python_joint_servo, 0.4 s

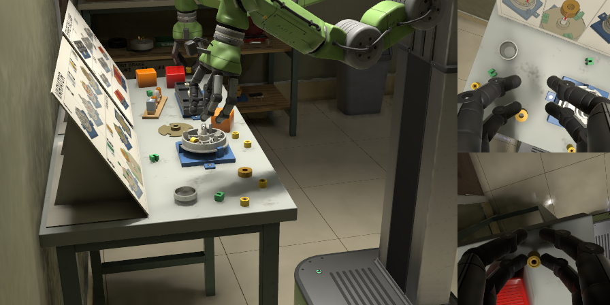R joints 28 6 52 43 133 123 -59, 507 -446 38, -1 -7 -100, -97 23 0, 13, tips 18 -14 147, 18 14 147, -18 15 147, -18 -16 147. L joints 12 -5 58 70 131 129 -130, 571 310 151, 32 11 -94, 32 -95 0, 30, tips 18 23 147, 18 -23 147, -18 -23 147, -18 23 147. Torso joints 760. Base. Camera 761 1532 605, -17 -90 -40, -98 19 -1
right.servo_j([0.493, 0.106, 0.899, 0.752, 2.325, 2.154, -1.025])
right.gripper.move(0.013)
right.move_thumb(0.018, -0.014, 0.147)
right.move_index(0.018, 0.014, 0.147)
right.move_middle(-0.018, 0.015, 0.147)
right.move_ring(-0.018, -0.016, 0.147)
left.servo_j([0.208, -0.094, 1.011, 1.222, 2.294, 2.249, -2.274])
left.gripper.move(0.030)
left.move_thumb(0.018, 0.023, 0.147)
left.move_index(0.018, -0.023, 0.147)
left.move_middle(-0.018, -0.023, 0.147)
left.move_ring(-0.018, 0.023, 0.147)
torso.move(0.760)
base.move(0.000, 0.000, 0.000)

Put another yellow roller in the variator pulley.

right.servo_j([0.445, 0.034, 1.166, 0.718, 2.131, 2.439, -1.179])
right.move_thumb(0.018, -0.015, 0.147)
right.move_middle(-0.018, 0.010, 0.145)
right.move_ring(-0.018, -0.011, 0.145)
left.move_thumb(0.018, 0.023, 0.146)
